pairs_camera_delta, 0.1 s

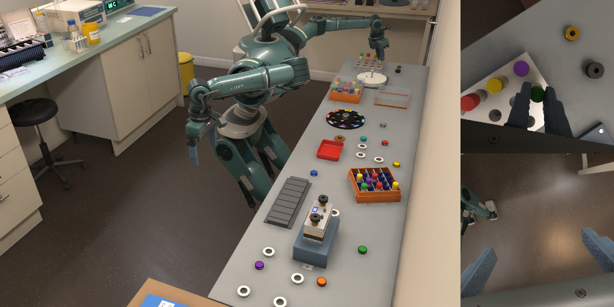R -82 -6 1332, 5 83 55, -44 51 -74, 110. L 805 -512 2257, 34 72 60, 35 50 -79, 17. Base. Camera 915, -5 -83 -55

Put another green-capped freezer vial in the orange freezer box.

R: position x=+0 y=+0 z=+0 | L: position x=-1 y=-13 z=-9 grip=-5 | base forward=+0 left=+0 turn_left=+0.0
